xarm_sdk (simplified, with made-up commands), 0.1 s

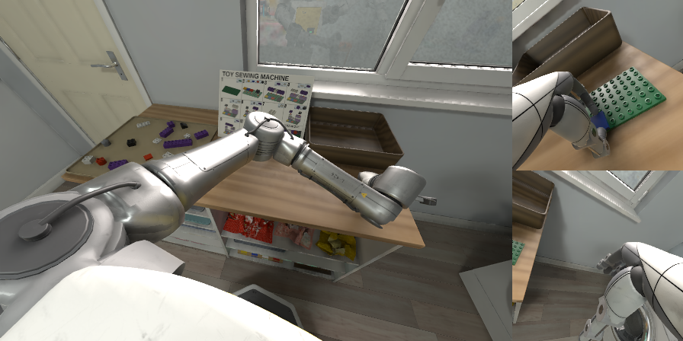R 463 -470 248, 0 0 -100, 97 -26 0, 104, tips 9 -10 133, 25 112 135, 7 113 135, -11 113 131. L 584 -183 17, 1 -6 -100, -99 -16 0, 13, tips 16 -30 122, 18 -71 123, 7 -48 68, -11 -47 60. Base. Head 24 48. Camera 125 29 534, 61 27 -74, 41 -91 0
right.set_servo_cartesian([462.8, -470.4, 248.0, 179.9, 0.1, 75.1])
right.set_gripper_position(850)
right.move_thumb(8.8, -10.0, 133.1)
right.move_index(24.9, 112.3, 134.9)
right.move_middle(6.5, 112.7, 135.3)
right.move_ring(-11.4, 113.1, 131.3)
left.set_servo_cartesian([583.6, -182.5, 16.7, -179.9, -3.7, -80.6])
left.set_gripper_position(110)
left.move_thumb(16.3, -30.0, 122.4)
left.move_index(18.0, -71.0, 123.3)
left.move_middle(7.0, -48.2, 67.8)
left.move_ring(-11.4, -46.9, 59.7)
base.move(0.0, 0.0, 0.0)
head.move(24.0, 48.0)

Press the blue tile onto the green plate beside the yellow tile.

right.set_servo_cartesian([463.4, -470.8, 247.5, 179.9, 0.2, 75.1])
left.set_servo_cartesian([583.2, -182.9, 13.7, -180.1, -3.6, -80.7])
left.set_gripper_position(125)
left.move_thumb(16.3, -29.4, 122.9)
left.move_index(17.9, -72.3, 123.6)
left.move_middle(7.0, -48.2, 67.7)
base.move(0.0, 0.2, 0.0)
